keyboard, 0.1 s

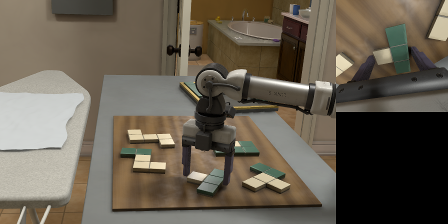R 106 466 946, 1 100 0, 91 0 -41, 86. Base. Camera 495, 1 32 95, 100 -4 0

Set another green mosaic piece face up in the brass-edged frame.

> x22
